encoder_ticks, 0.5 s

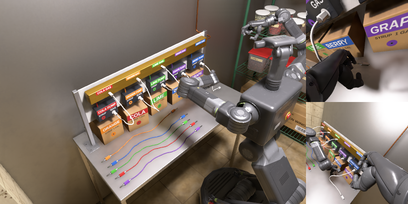R joints 125 87 -73 110 124 -74 8, 342 -311 458, 21 42 -88, 78 47 41, 18, tips 17 24 106, 17 70 108, 6 44 74, -10 40 66, -21 39 59. L joints 94 2 -111 89 54 -82 128, 505 -62 58, 11 -13 -98, -89 -46 -4, 18, tips 17 -24 106, 17 -70 107, 6 -44 74, -10 -41 66, -21 -39 59. Torso joints 309. Base. Camera -332 967 1103, 61 -46 -64, -65 -76 -6
3468,3037,1220,3299,3460,1211,2135,18,17,24,106,17,70,108,6,44,74,-10,40,66,-21,39,59,3123,2068,791,3066,2657,1117,3499,18,17,-24,106,17,-70,107,6,-44,74,-10,-41,66,-21,-39,59,309,0,0,2048

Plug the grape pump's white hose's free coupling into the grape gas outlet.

3468,3036,1221,3298,3460,1211,2136,18,17,24,106,17,71,107,6,44,74,-10,40,65,-22,39,59,3104,2022,796,2999,2642,1077,3367,19,16,-24,107,17,-70,108,6,-44,74,-10,-41,66,-21,-39,59,309,0,0,2048
